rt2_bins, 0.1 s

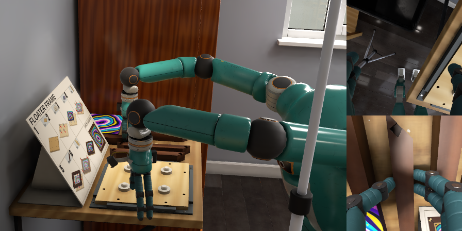R 575 -453 34, 0 0 -100, 29 96 0, 22, tips 0 -21 145, 12 19 147, -12 19 146. L 640 100 108, 0 1 -100, 3 -100 -1, 126, tips 0 74 146, 12 -73 147, -12 -73 147. Base. Camera 837 1089 736, -25 -90 -36, -97 25 5

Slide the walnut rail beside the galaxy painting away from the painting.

0 128 128 130 128 128 128 236 128 122 130 128 133 129 128 132 129 126 124 143 128 128 155 38 128 128 128 128 129 128 128 129 128 128 128 128
